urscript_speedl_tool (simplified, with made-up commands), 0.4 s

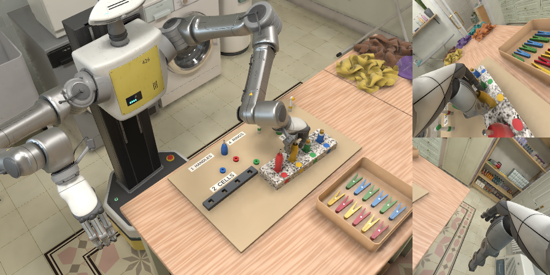R -322 827 490, 0 100 0, 57 0 -82, 104, tips 9 -10 133, 25 112 135, 7 113 135, -11 113 131. L 244 967 834, 0 100 -2, -84 -1 -54, 19, tips 15 -26 134, 17 -75 135, 7 -47 78, -10 -44 70. Base. Camera 1076, -4 73 68, 100 6 0

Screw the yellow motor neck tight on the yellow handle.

right: speedl(in_tool([0.000, 0.000, 0.000, 0.00, 0.00, 0.00]), a=5)
right: rq_move(0)
right: set_thumb([0.000, 0.000, 0.000])
right: set_index([0.000, 0.000, 0.000])
right: set_middle([0.000, 0.000, 0.000])
right: set_ring([0.000, 0.000, 0.000])
left: speedl(in_tool([-0.002, 0.001, -0.001, 0.00, -0.02, -1.87]), a=5)
left: rq_move(208)
left: set_thumb([0.000, 0.000, 0.000])
left: set_index([0.000, 0.000, 0.000])
left: set_middle([0.000, 0.000, 0.004])
left: set_ring([0.000, 0.003, 0.002])
set_base([0.000, 0.000, 0.000])
